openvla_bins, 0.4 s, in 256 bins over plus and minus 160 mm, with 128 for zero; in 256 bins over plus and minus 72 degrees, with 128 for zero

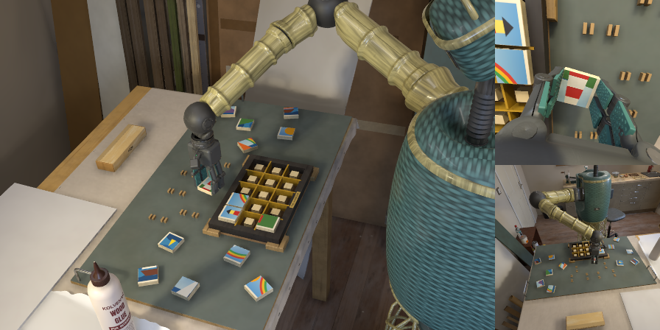R -114 50 1657, 7 77 63, -82 -32 47, 51. Base. Camera 2073, -8 -77 -63

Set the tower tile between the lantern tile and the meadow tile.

164 146 87 123 72 82 104 128 128 128
